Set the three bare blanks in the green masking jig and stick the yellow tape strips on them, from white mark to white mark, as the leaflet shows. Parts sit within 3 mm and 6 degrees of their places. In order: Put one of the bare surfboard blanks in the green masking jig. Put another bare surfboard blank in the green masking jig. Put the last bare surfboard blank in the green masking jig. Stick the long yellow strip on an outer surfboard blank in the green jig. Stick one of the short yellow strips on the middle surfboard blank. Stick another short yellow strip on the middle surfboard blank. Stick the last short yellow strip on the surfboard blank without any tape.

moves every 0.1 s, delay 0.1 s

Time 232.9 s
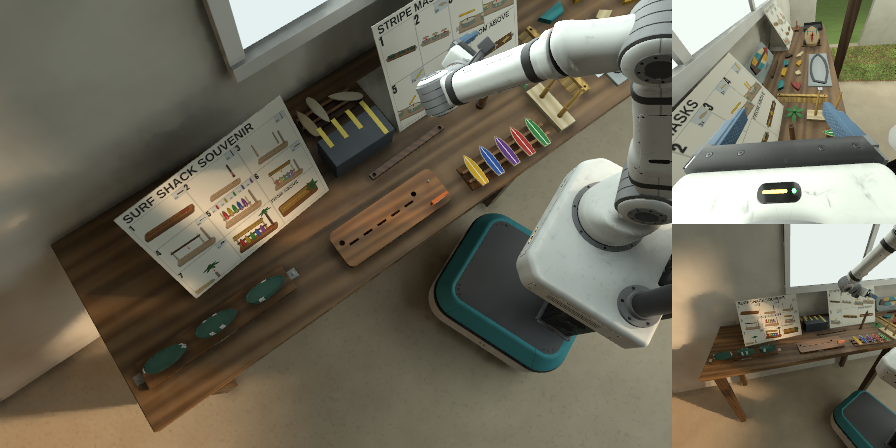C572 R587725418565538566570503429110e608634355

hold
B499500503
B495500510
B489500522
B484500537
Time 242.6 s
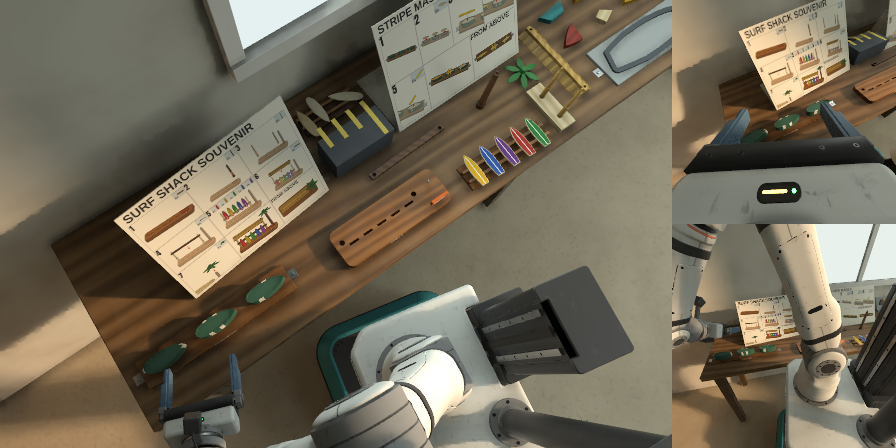C572 R441727260478552582597505522100e510628236

R513502556490496499496
R513501556491496500500
R513500556492497500496
R513500556494497500500
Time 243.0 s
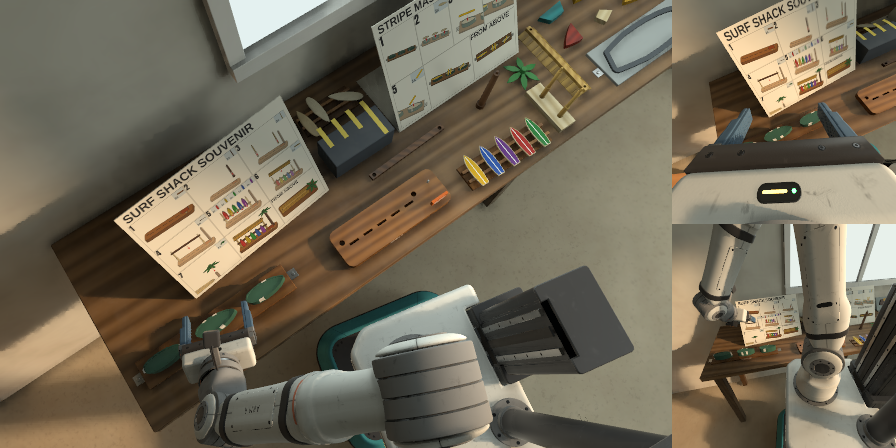C572 R446728283475564573596508527092e524623249

R513500556495497501497
R514500556496497501500
R515500557497497501496
R515499557497497501500
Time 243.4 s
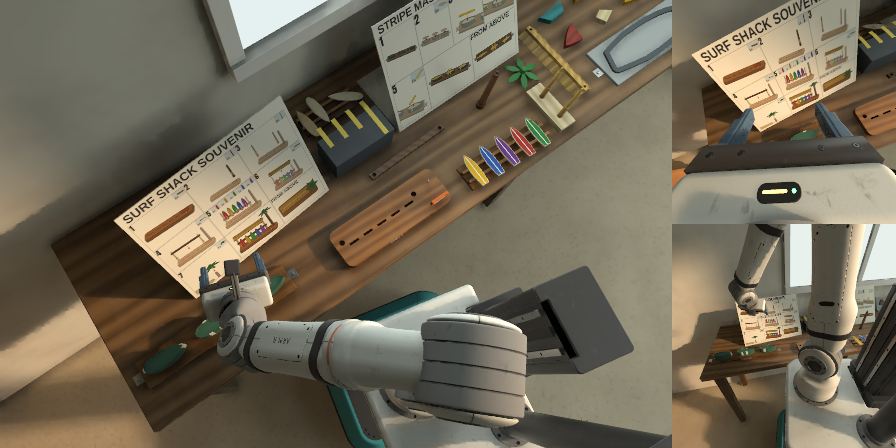C572 R452728306471569567595511530085e533622253

R515498557498497501496
R516496557499497502500
R516495557499497502496
R517494557499497501500
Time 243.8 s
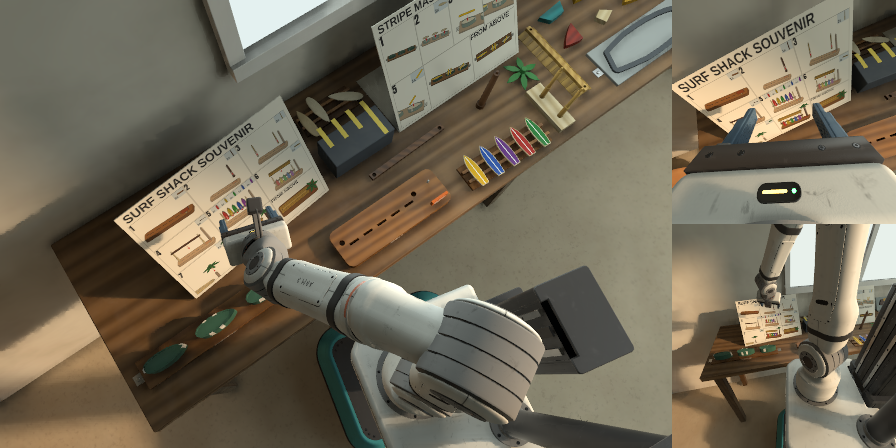C572 R458727329467570563593514534077e535622255

R517493557500497501497
R517493556500497501500
R517492556500498502496
R517491557500498501500
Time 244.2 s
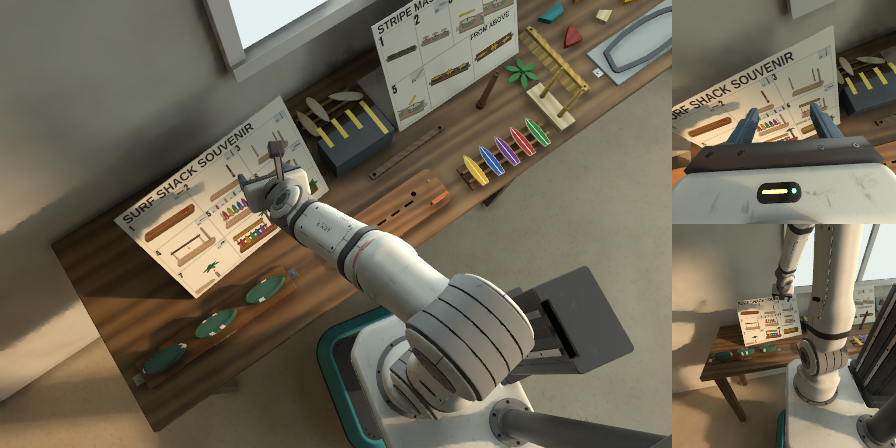C572 R465725352463571560591516538070e533622261

R518491557499498501496
R518492556499497501500
R518492556499497501496
R517493556499497501500
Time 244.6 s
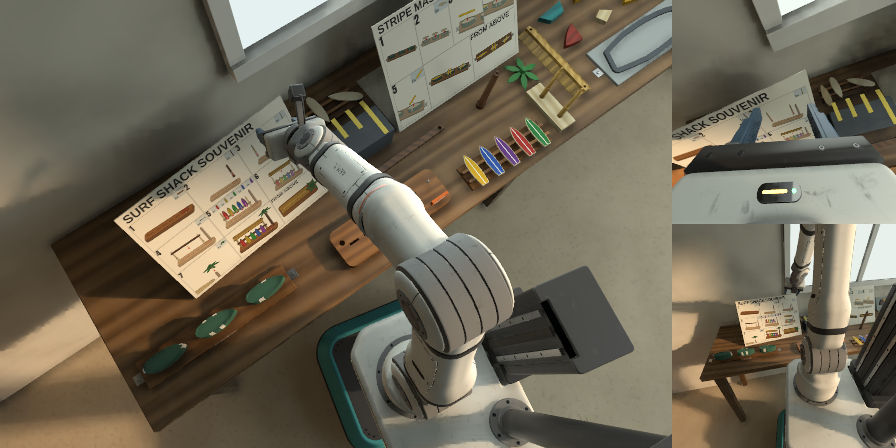C572 R473722374459571557589518541062e531624272

R518495556499498501496
R518499555498498500500
R519503555498497499495
R519512553498496497500
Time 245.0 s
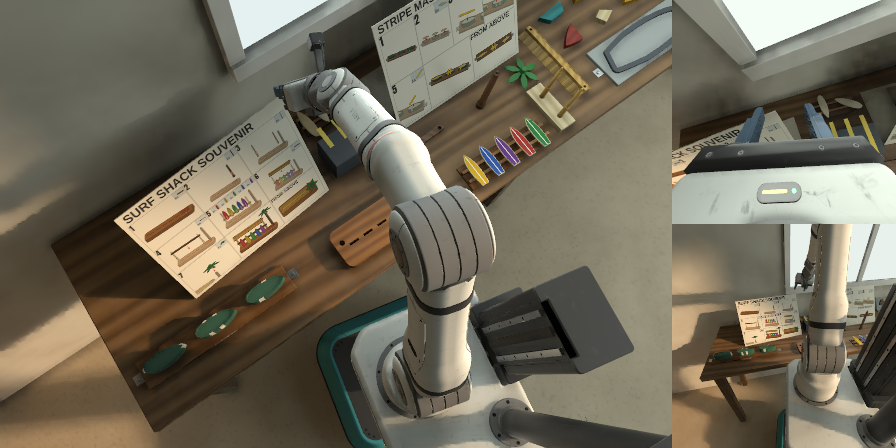C572 R480721397456572554587520544054e529629287

R519522549498496496496
R517535540498495494500
R514545531499494493496
R511553520499493491500
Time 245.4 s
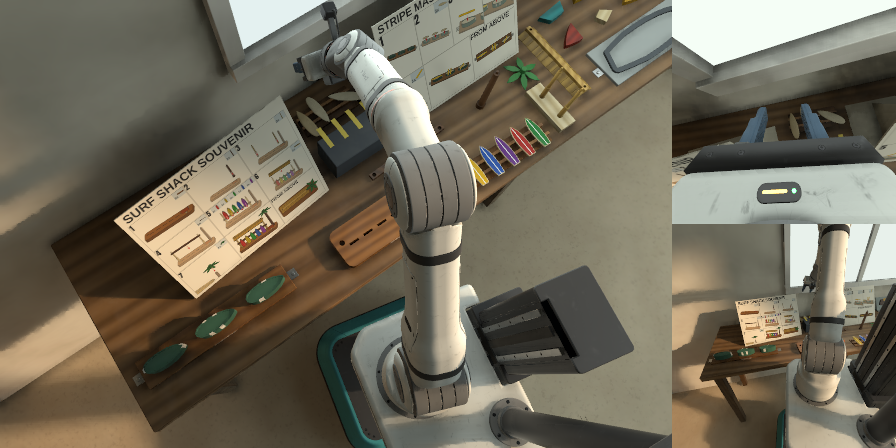C572 R487731416458577548585516550045e529638306

R508557512499493491496
R506559506499492491500
R504559503499492491500
R503553501499493492500
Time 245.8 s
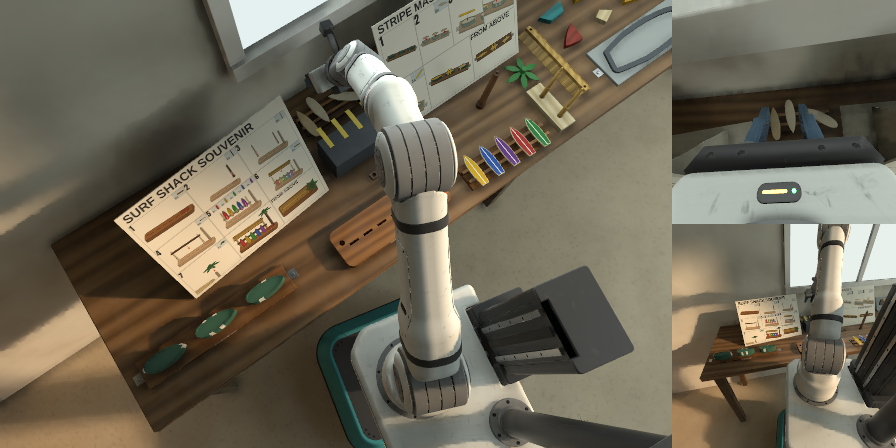C572 R491755420463583542581507559041e527650320

R501545500499495493500
R501532500499497496500
R500521500500498497496
R501511500
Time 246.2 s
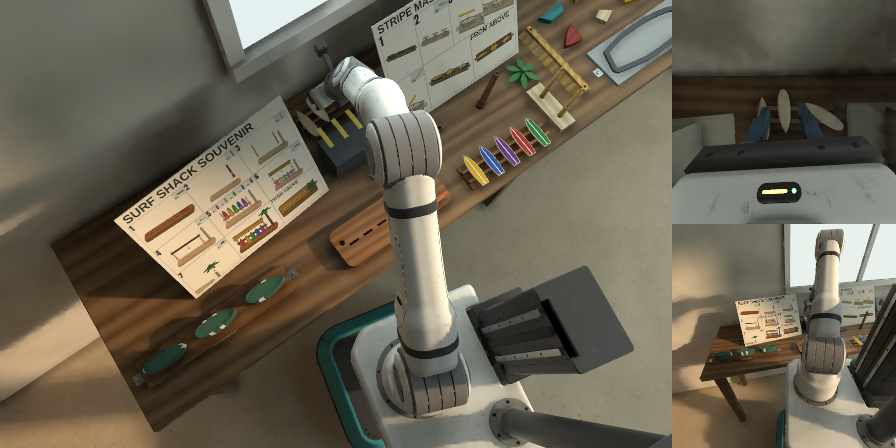C572 R491772421467586538577501564041e525659328

R500507500500499499500
hold
hold
hold
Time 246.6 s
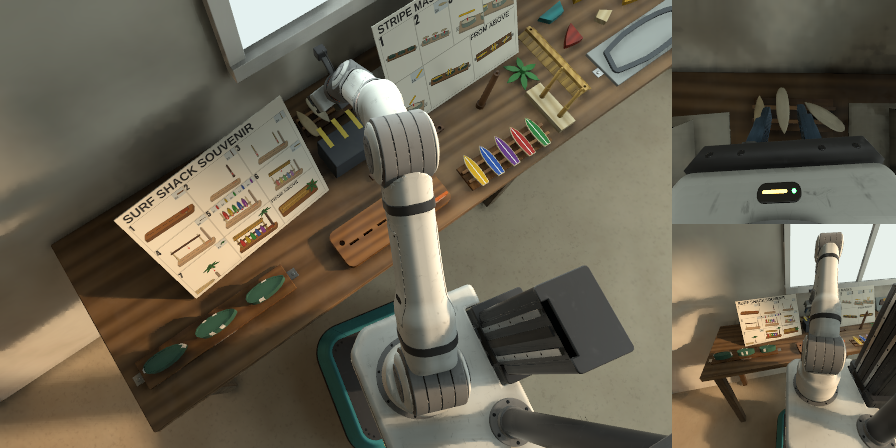C572 R491774421468587538576500565037e524661330

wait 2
R498505501
R496510502499501499500
R493519505
R491524507498501499500
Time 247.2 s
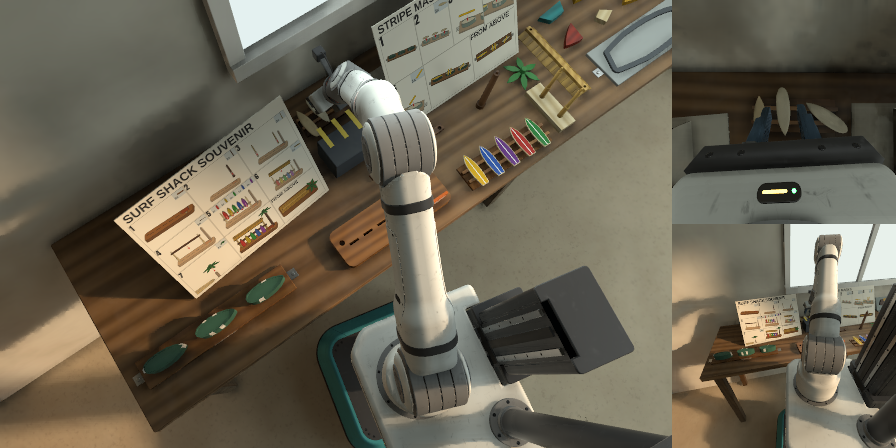C572 R490777421468587538577500564037e524663331

R492527507498500499500
R493523507498500498500
R495517505
R496512503
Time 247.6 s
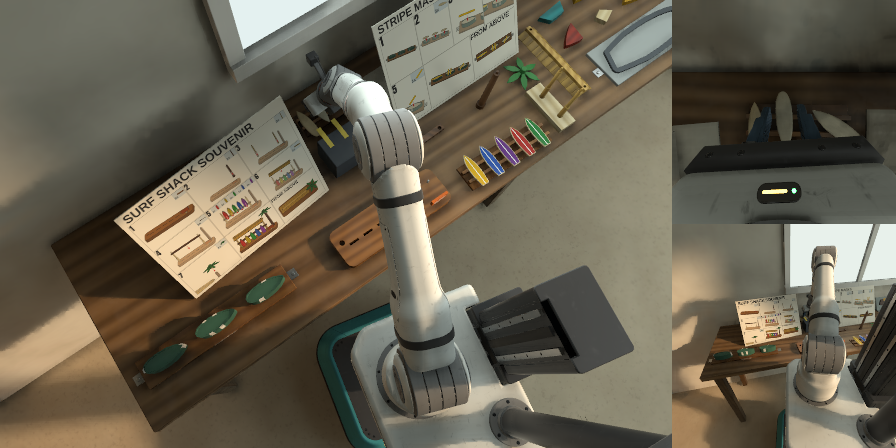C572 R487787424470589535577500564037e521671336

R498507502
R499504501500500499500
hold
hold
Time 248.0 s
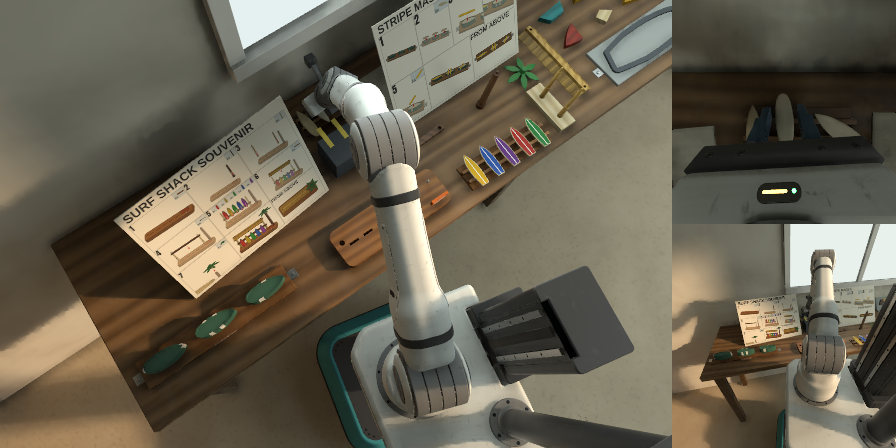C572 R486789425471589535577500564037e520674337

hold
R499501500500500500486
hold
hold
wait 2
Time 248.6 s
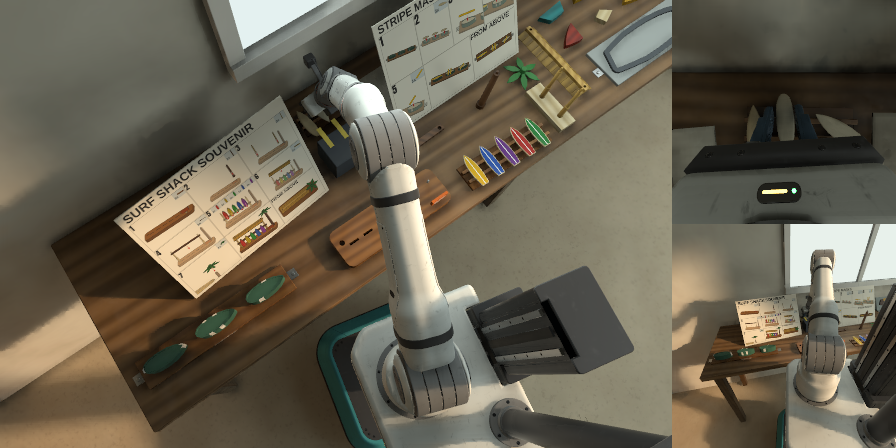C572 R486789425471589535577500564027e519674337

hold
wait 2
R501496500501500501500
R502490499502500502500
R503481498504500503500
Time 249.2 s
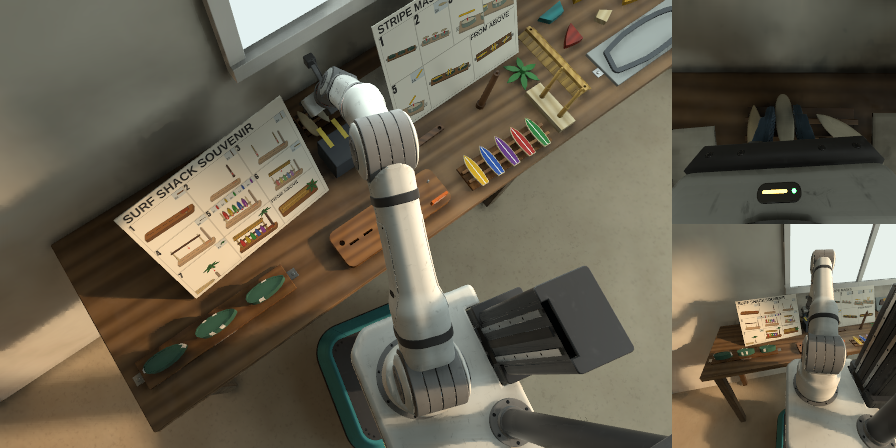C572 R486789425471589535577500564026e520674337

R503475496505500504500
R503472496506500505500
R503471496506500505500
R503468495506499505500
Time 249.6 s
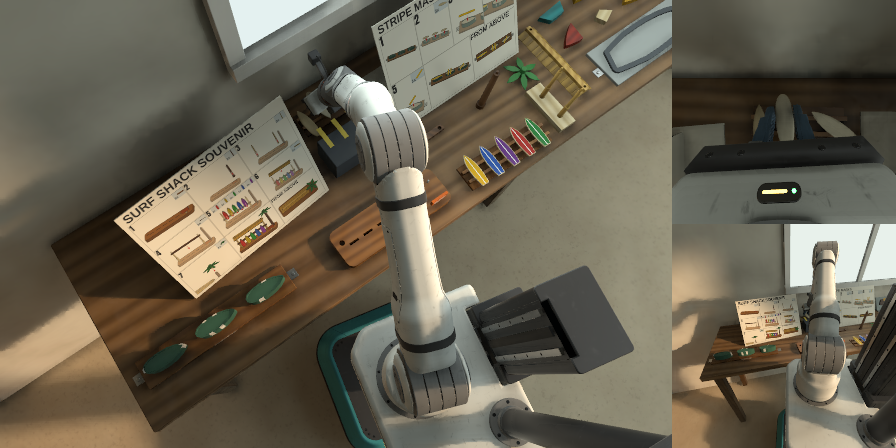C572 R487780424466585541577500564026e522666333

R502463492505498505500
R501456485503495504500
R499449480502492502500
R498445478501490500500
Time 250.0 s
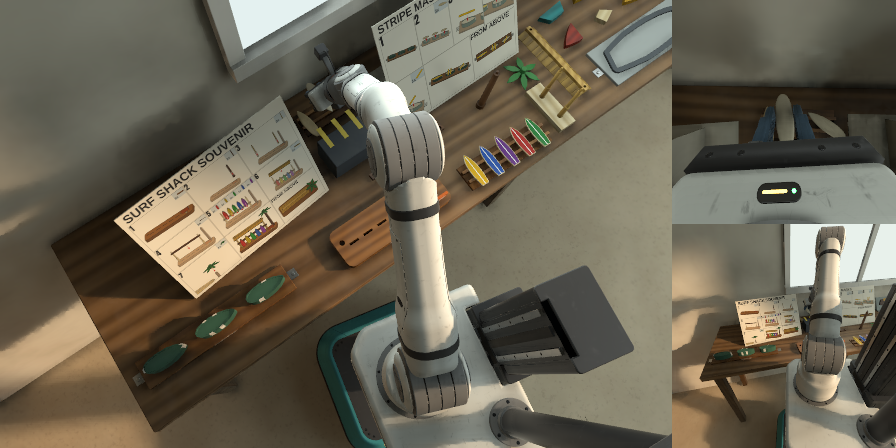C572 R488765420459579546575500566026e526656326

R498444477501490500500
R497444477501490500500
R494445475502490500500
R490448472502489500500
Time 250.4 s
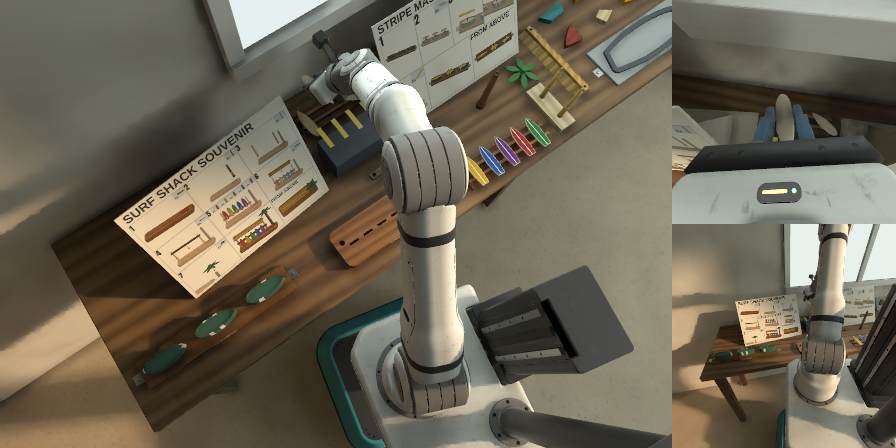C572 R487743411453578542565499576026e529642312

R486452467502489500500
R481459461501488499500
R476468455500486499500
R471480451500485498500
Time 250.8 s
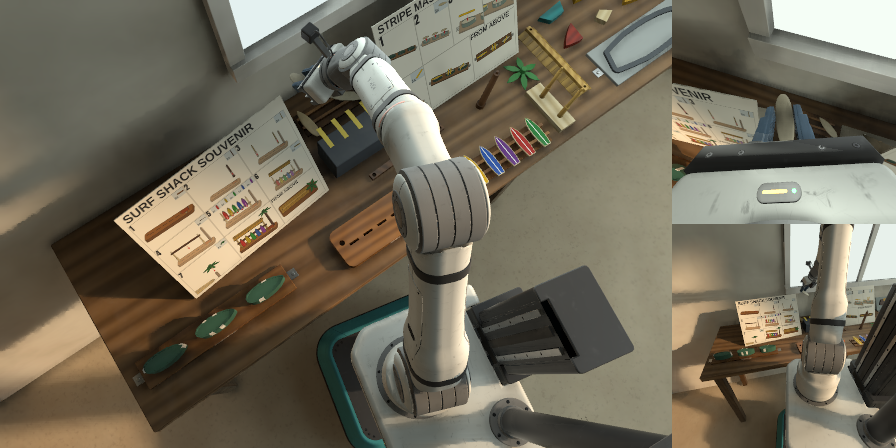C572 R482723398447577537553496585026e531633297

R469491449499485498500
R467501447498485497500
R467509448498485497500
R468516449498486497500
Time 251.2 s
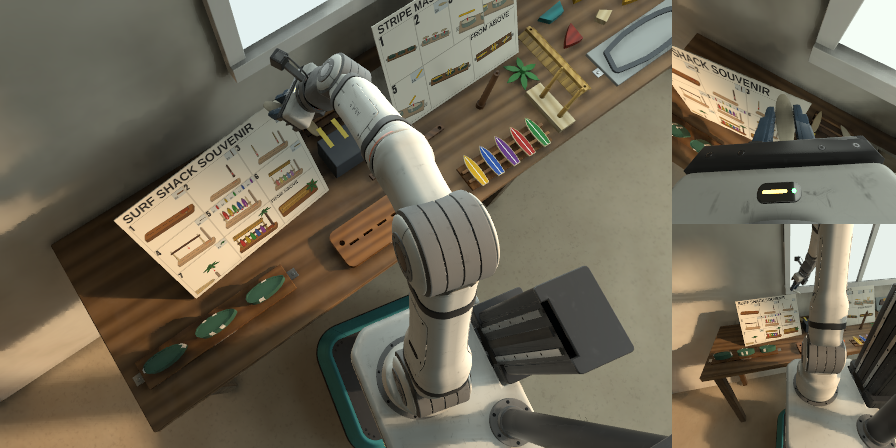C572 R470718377443579525534495594026e530628285

R469520450499486497500
R470523451499487497500
R470525452498487497500
R471526453498487497500
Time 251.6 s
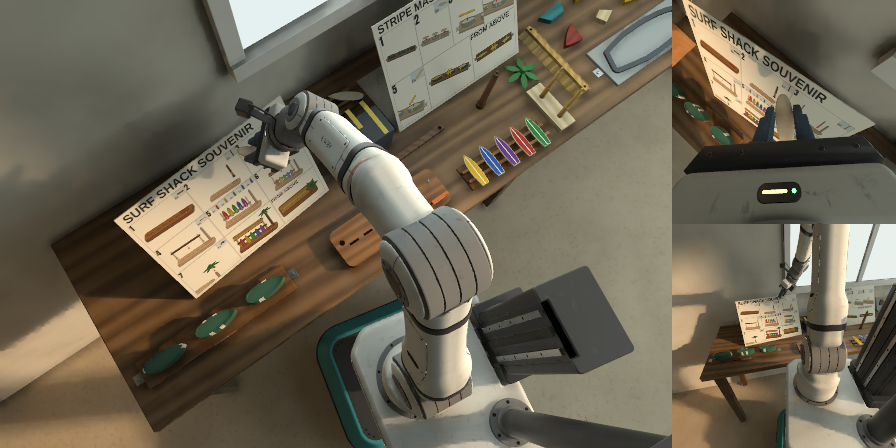C572 R457725357444582513515495599026e527627280

R471527454499487497500
R470528455499488498500
R469528455499488498500
R468528456499488498500
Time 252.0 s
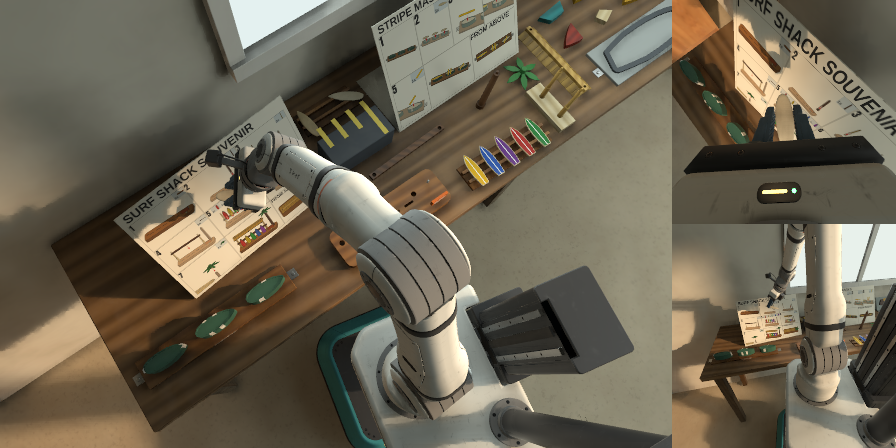C572 R445736338446584502498496600026e520628279

R468528457499488498500
R468527457499488498500
R468527457500488498500
R468528457500488498500
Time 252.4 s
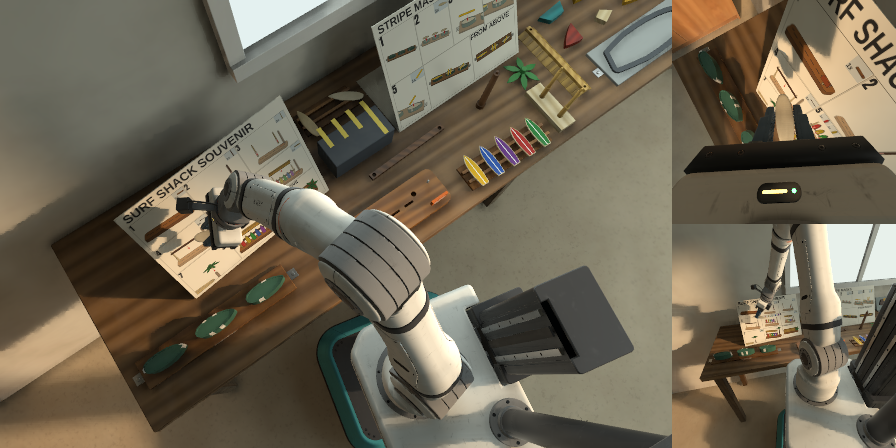C572 R432748320449586492481498598026e510631280

R468529458500488498500
R468529458499488498500
R469529458500488498500
R469530459500488498500
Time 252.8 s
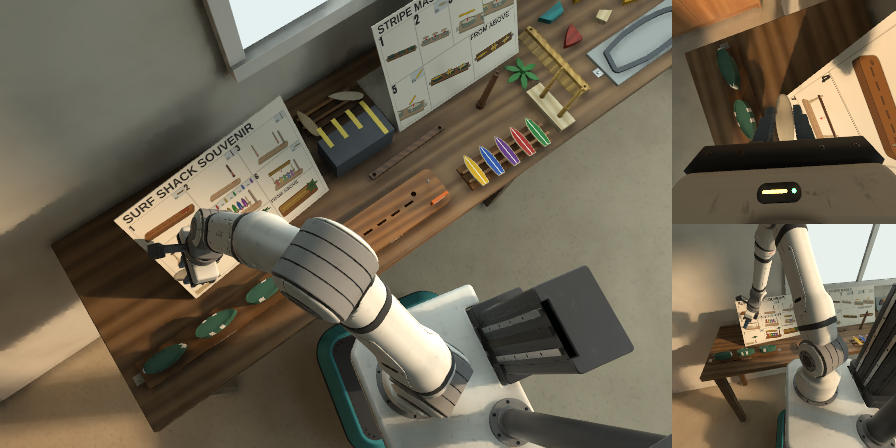C572 R419760303454588484464499593026e496637280

R469530460500488499500
R472528464500489499500
R476523470500491499500
R483516479500493499500
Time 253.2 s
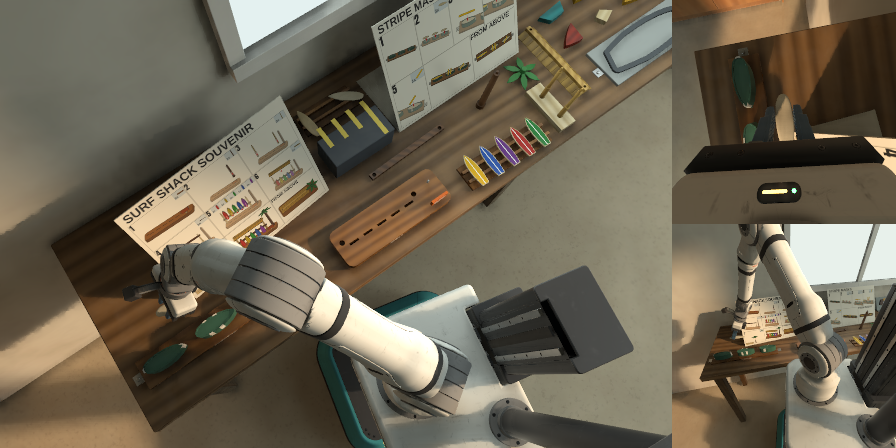C572 R407772287460589477449500586026e482645277

R488511487500496500500
R493506492500498500500
R496503495500499500500
hold
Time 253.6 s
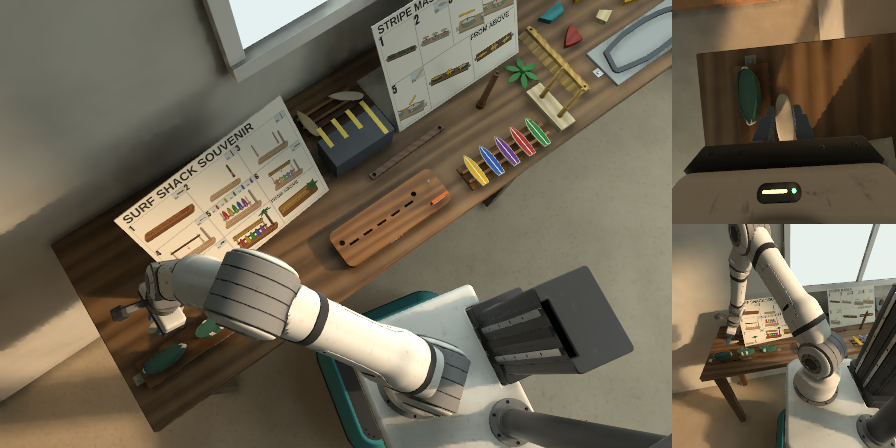C572 R401777280463589474443500582026e475650275

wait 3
R500500500
hold
hold
R500501495
R500501490
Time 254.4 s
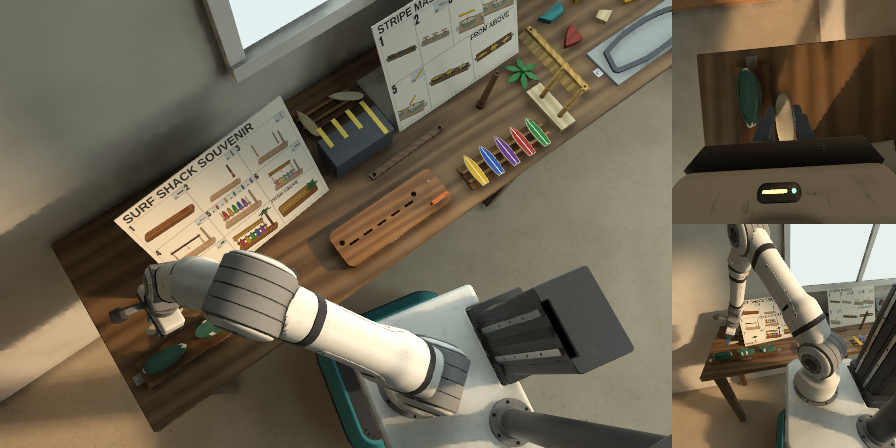C572 R401778279463589474443500582026e475651275

R499502481
R499503475500501500500
R498504470
R498504470
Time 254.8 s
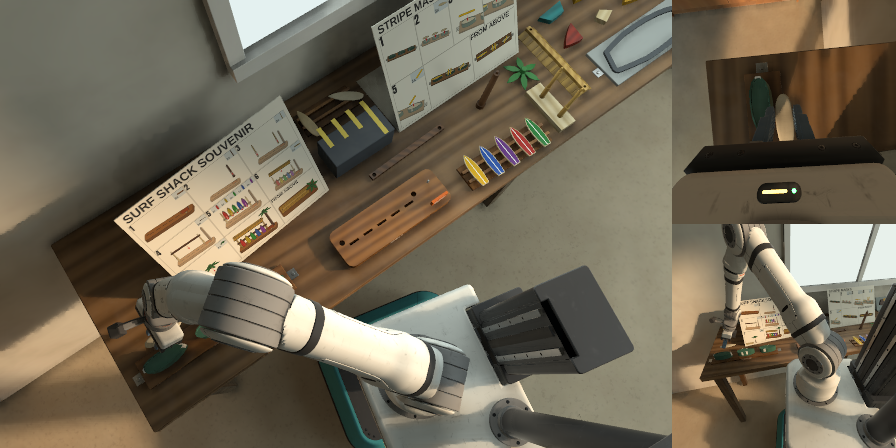C572 R400779271463589475444500583026e474650272

R499505473
R499506477500501500500
R499507486
R499507494
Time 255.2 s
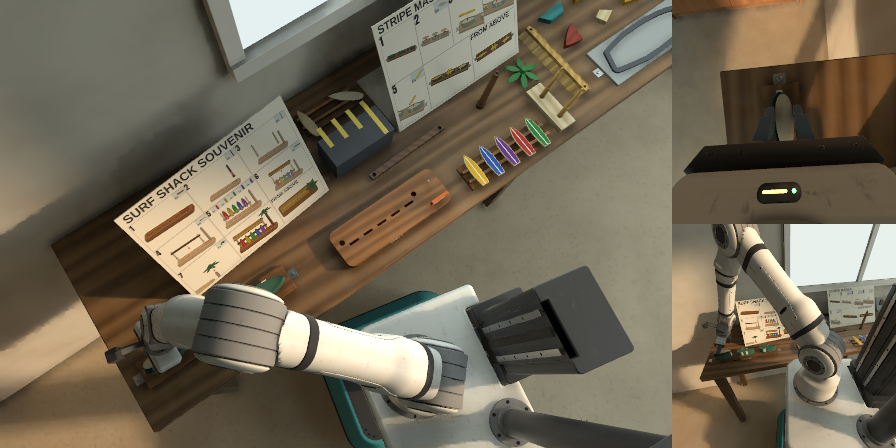C572 R400781261463589475445500583026e472651266

R500506500
R500504500
hold
hold
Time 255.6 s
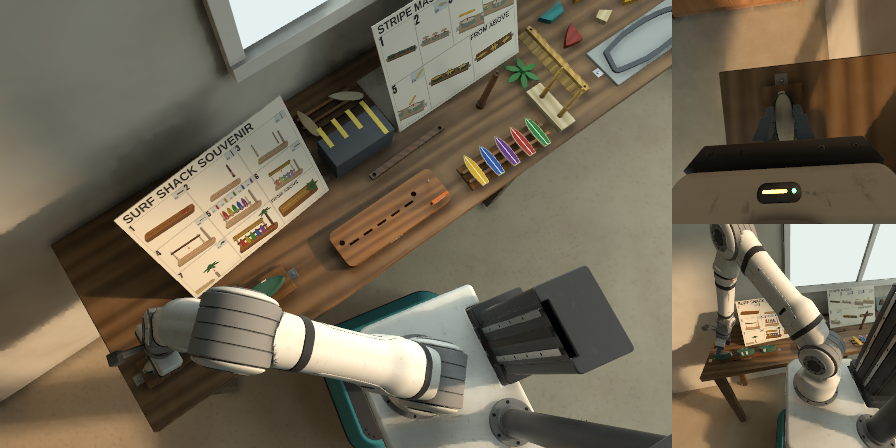C572 R399784260462589475445500583026e471652265

hold
R500500500500500500515
R500500500500500500508
hold
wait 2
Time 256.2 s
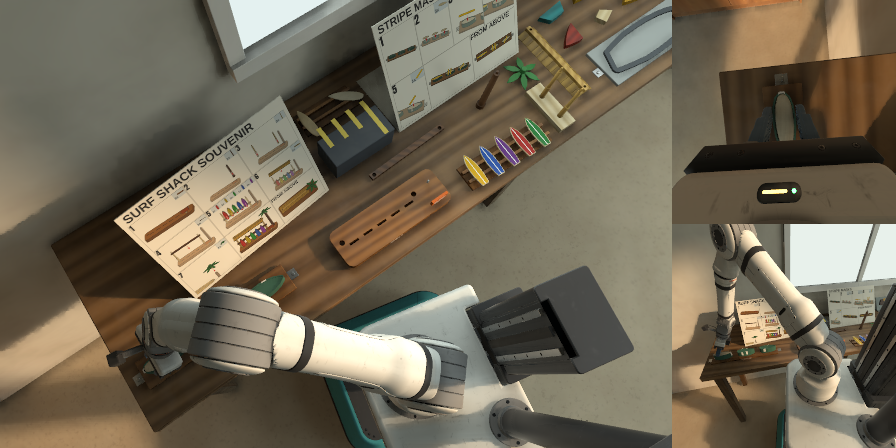C572 R399784260462589475445500583034e470652265

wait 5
R500493500
R502486503
R510480513499503500500
R519479526499507500500
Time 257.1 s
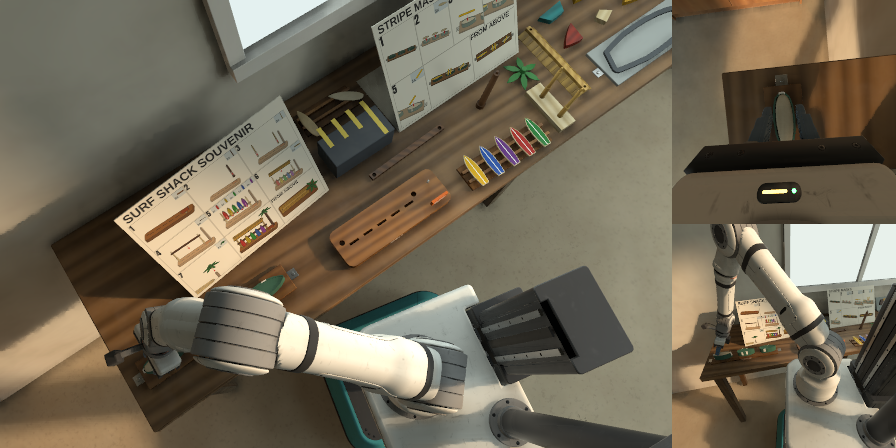C572 R400780261462589475445500583034e472651265

R528481538499510500500
R533484544500512500500
R535487547500513500500
R536488548500513500500
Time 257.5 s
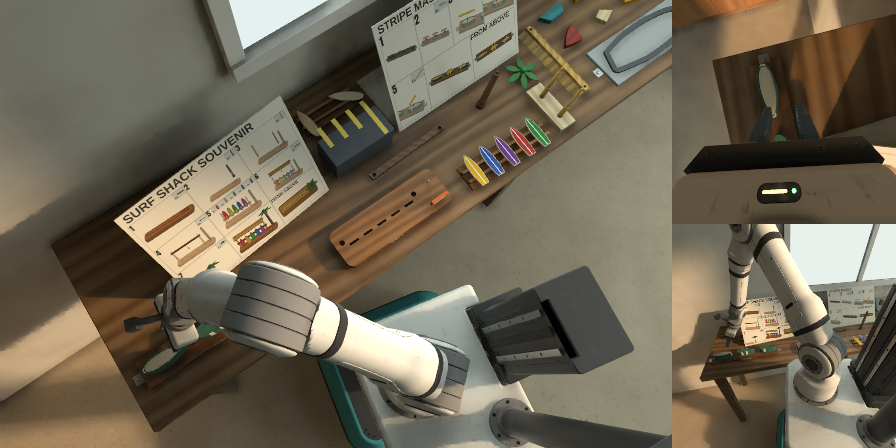C572 R411773276459589480457501591034e482643270

R536488548500513499500
R537488548500512499500
R537489547500512500500
R537490547500513500500
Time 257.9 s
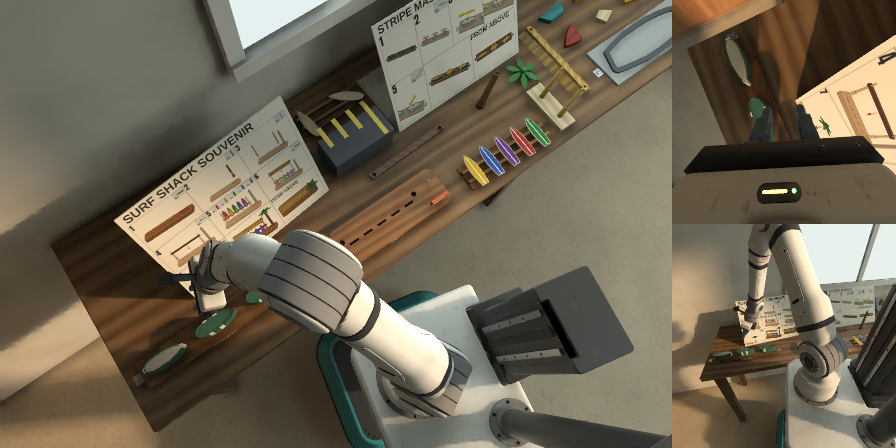C572 R426768296456589487474501597034e494637277

R537490547501513500500
R538490547501513500500
R538490548501513500500
R538491548501513500500
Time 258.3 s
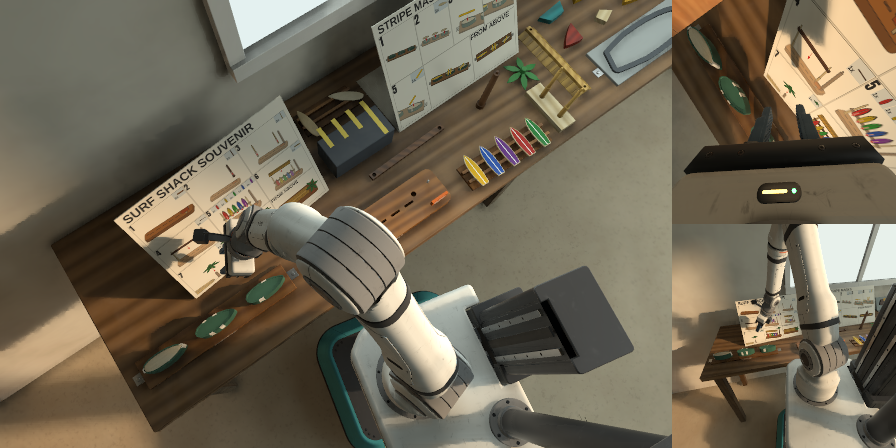C572 R441763315454588495492501600034e505634282

R539491547501513500500
R539491547501513500500
R539491547501513500500
R539492548501513500500
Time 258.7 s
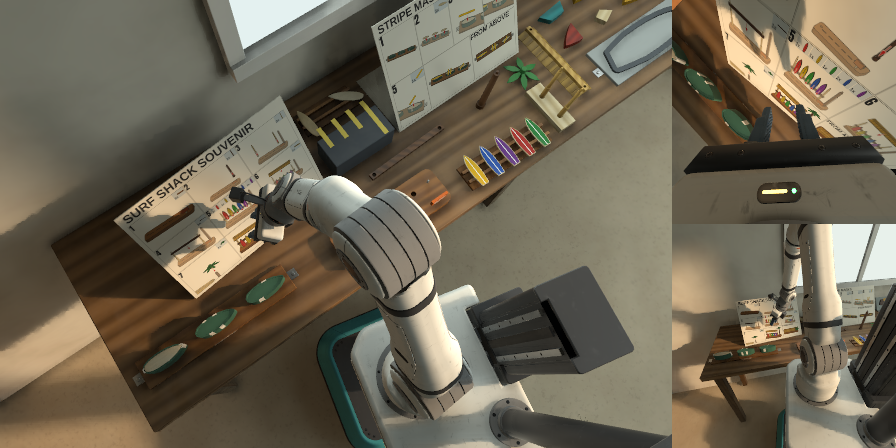C572 R457760334453588504510500600034e515632287

R539493548501513500500
R539493547501513500500
R539493547501513500500
R539494548501513500500
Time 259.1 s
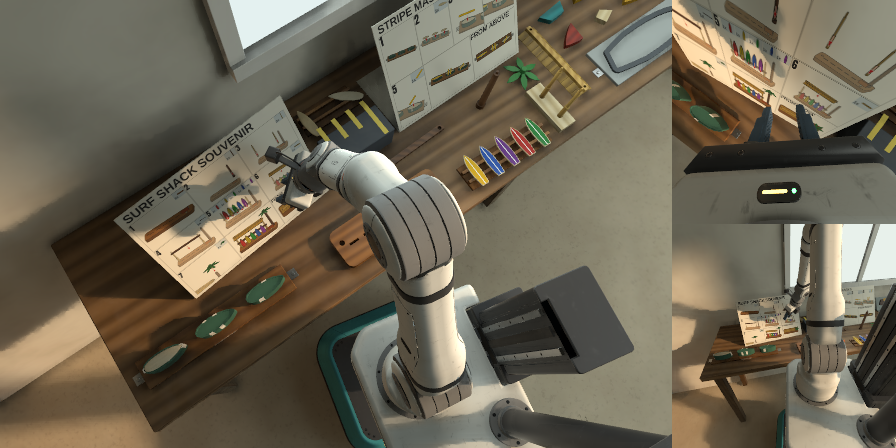C572 R473756353454588514528500596034e523632291

R538495549501513500500
R536497551501513500500
R532499553501514500500
R526503555500515500500
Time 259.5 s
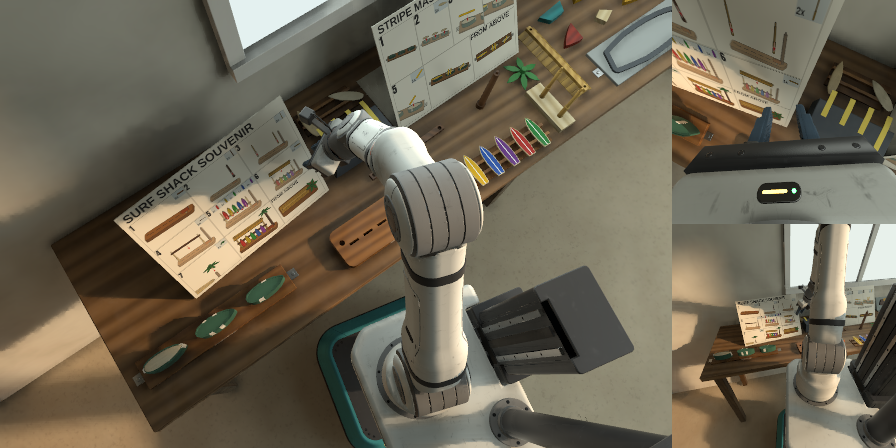C572 R489755373457587522545499590034e529634298

R515509557500515500500
R502515557500516500500
R490523554501516501500
R481529548501515501500
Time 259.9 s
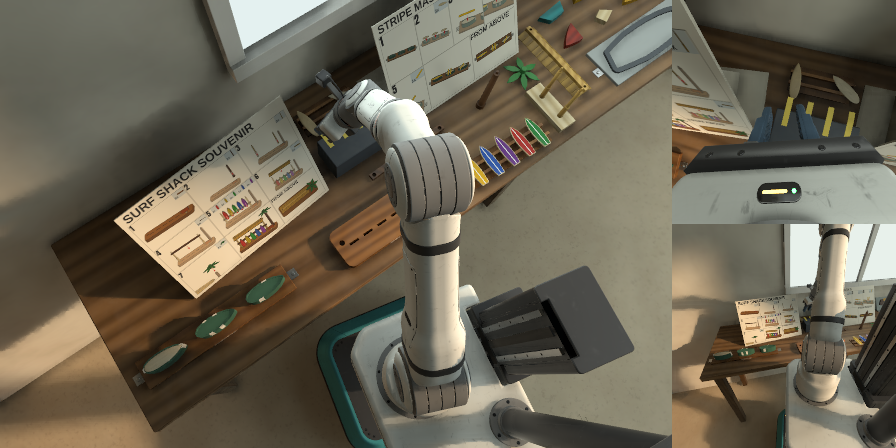C572 R494759396462587531563500578034e529641310

R480533537500513500500
R483532527500511500500
R489526515500508500500
R493518508500505500503
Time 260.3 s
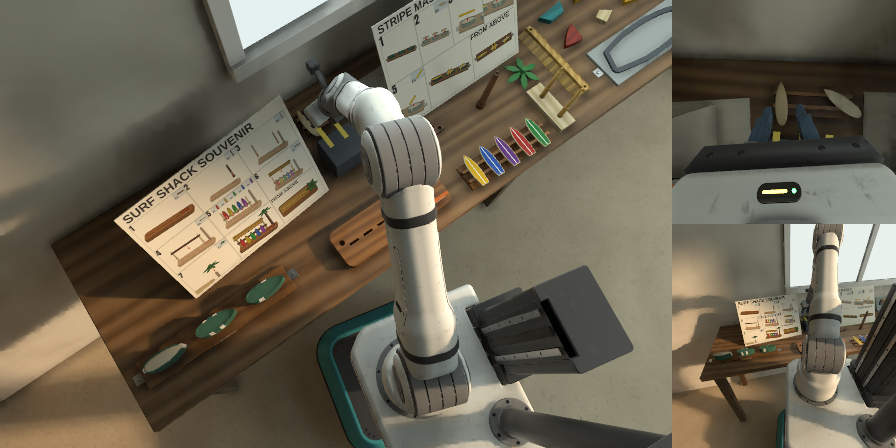C572 R487772410467587536575501566034e523654323

R496510504500503499500
R498506502
R499503501
hold
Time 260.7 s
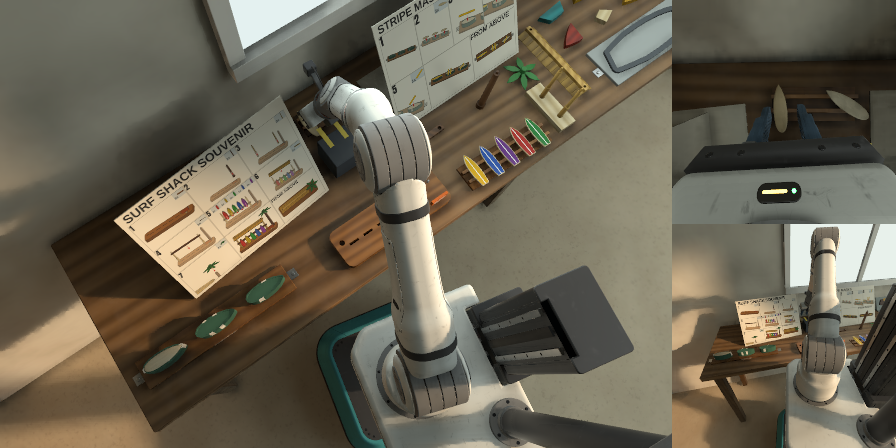C572 R486776411469588537578500563037e521658326

hold
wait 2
R498506500499500499500
R495514501498500498497
R492523502497500497507
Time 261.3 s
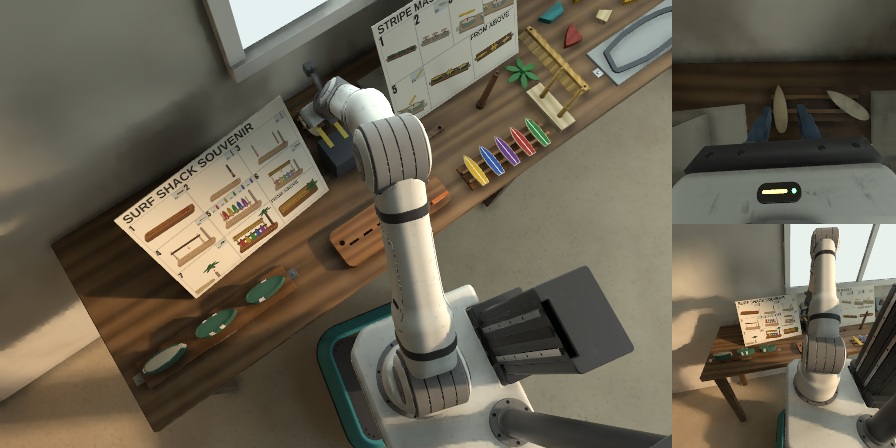C572 R486777411470588537578500563037e520658327

R491528502496500497500
R493524502497500497500
R496518501498500498500
R499510500499500499500
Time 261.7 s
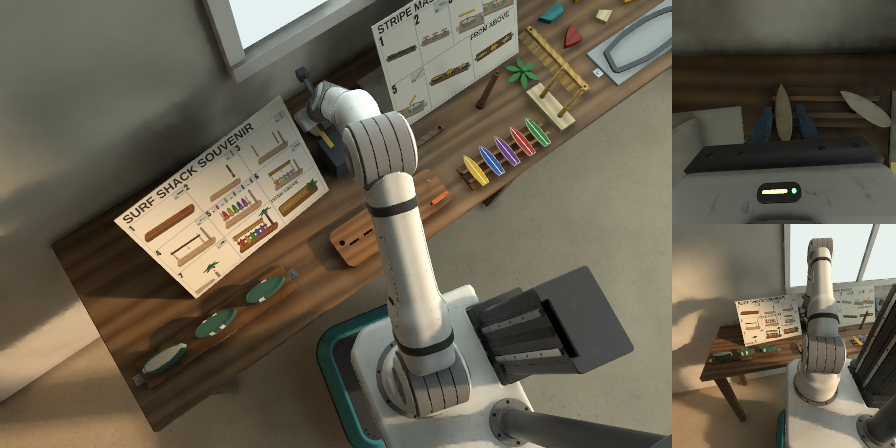C572 R483787412473591533578500563034e517666331

R500506500
hold
hold
hold
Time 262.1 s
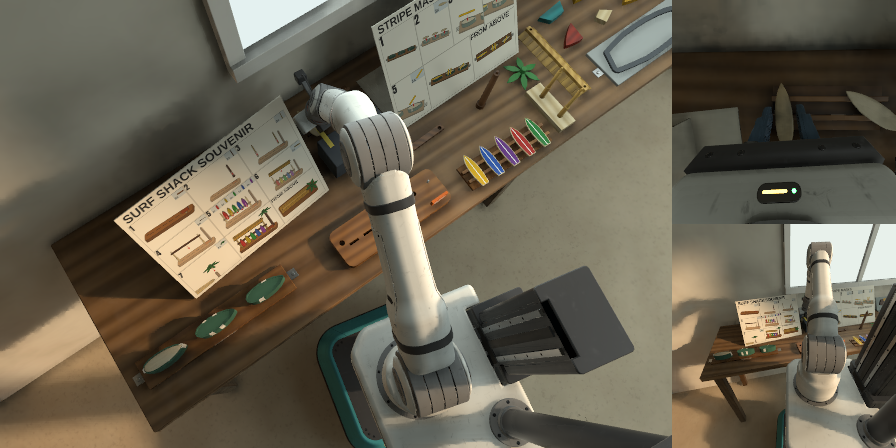C572 R482789412474591532577500563034e516668332

R500501500499500500489
hold
hold
hold
hold
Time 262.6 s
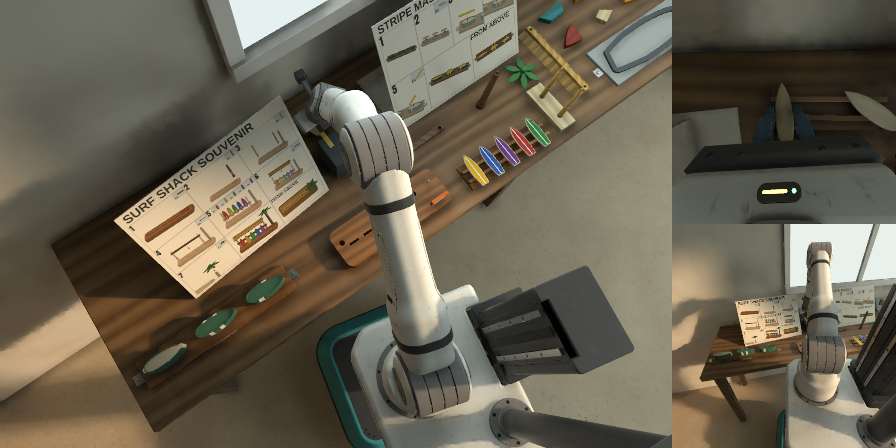C572 R482789412474591531577500563026e516668333

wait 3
R500495501501500501500
R501486502502500501500
R502473504503500502500
R504464504504501504500
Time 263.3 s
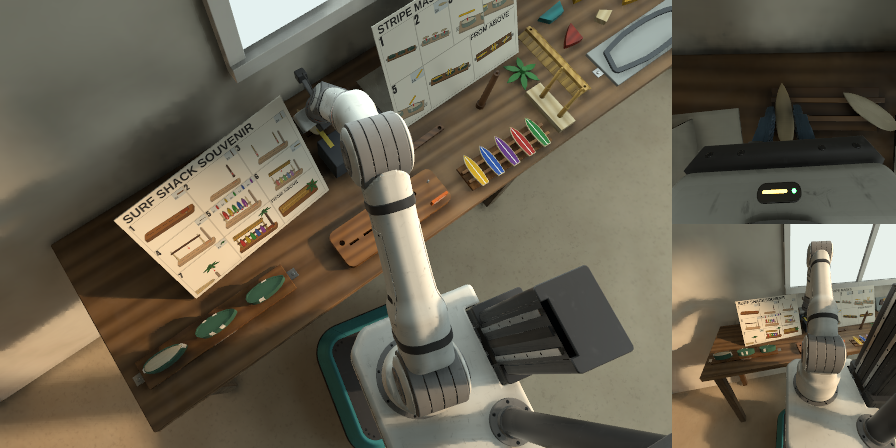C572 R482787413473591533578500563026e516666332

R508458502505502505500
R513458496505504505500
R520463481503510504500
R527470467502516503500
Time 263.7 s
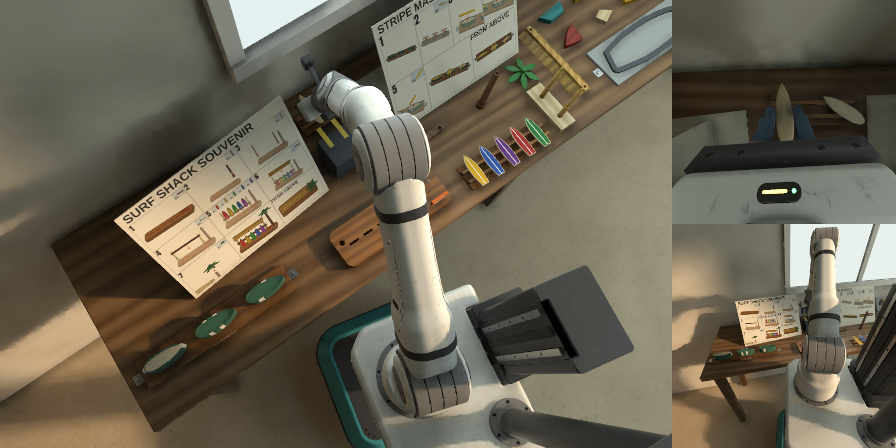C572 R485772413469587539579501561026e521656325

R529477455502519502500
R525482449502520500500
R517487445501521500500
R508490443501521500500
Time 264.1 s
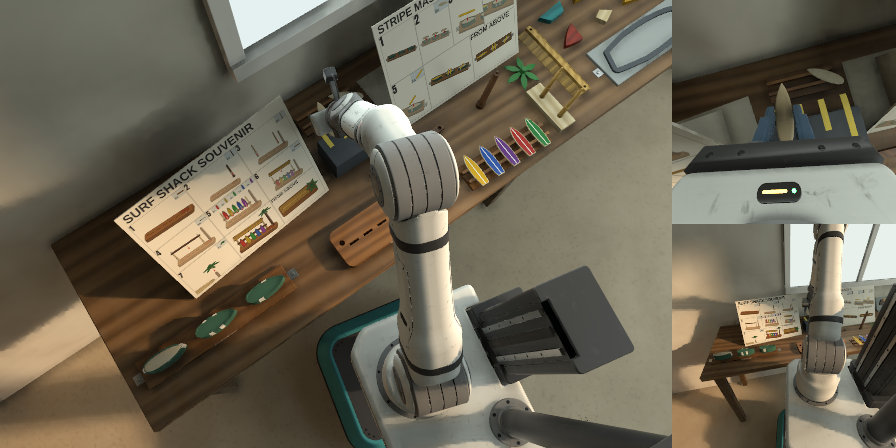C572 R496761397477584549592502540026e525641309

R499495441500521500500
R490499441499520500500
R481504443498520500500
R473507446498519501500
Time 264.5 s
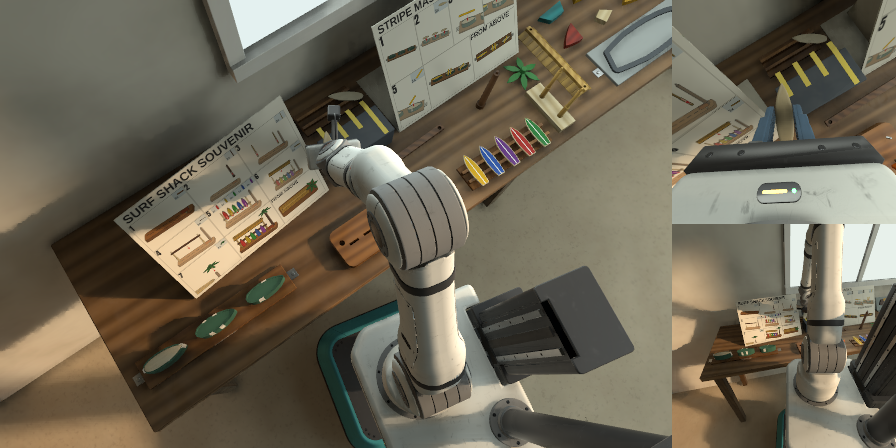C572 R497757374492584554599502512026e523632293

R465510451497518501500
R460512456497516501500
R457514459498515501500
R456514460498515501500
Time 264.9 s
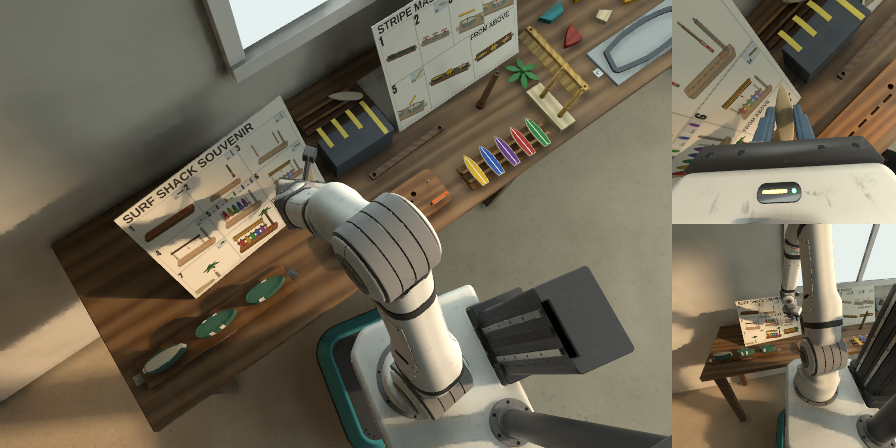C572 R484760354505585552599503486026e513632285

R456513460498515501500
R457513460498515501500
R458512459498515501500
R458512458498515501500
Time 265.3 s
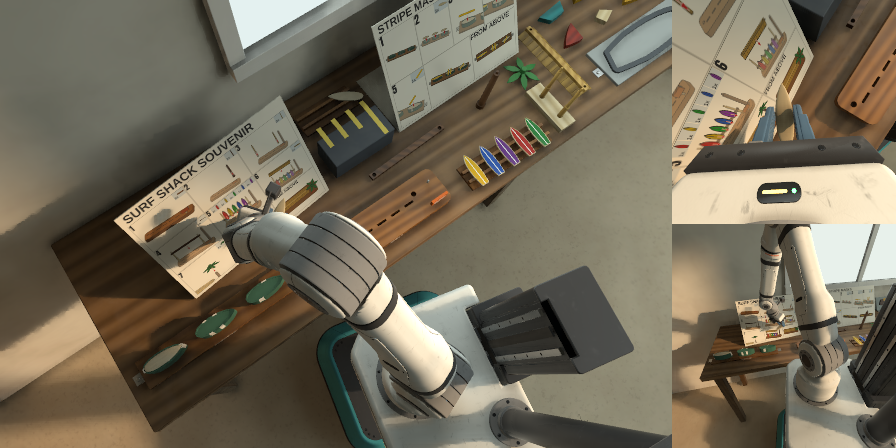C572 R466766338515586548594504465026e498636281

R458511457497516501500
R458511457497516501500
R459510457497516502500
R459510456497516502500
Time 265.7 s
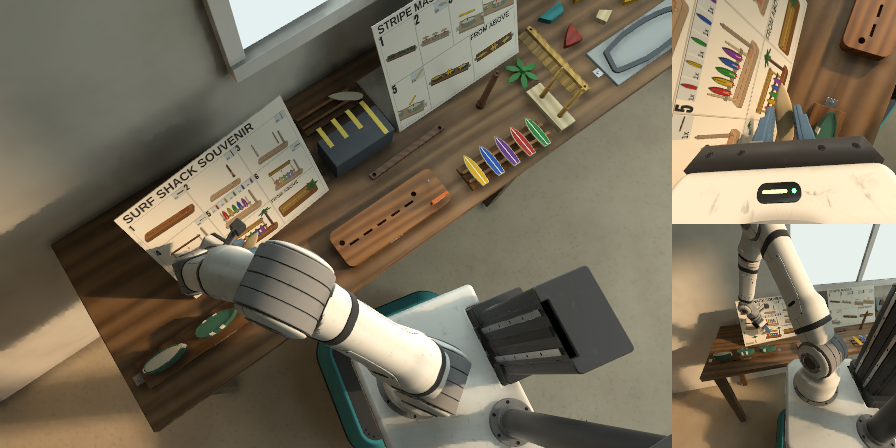C572 R449770320524588541584503445026e485642275

R459510456496516502500
R459510457496515501500
R462509461497514501500
R467508466497512501500
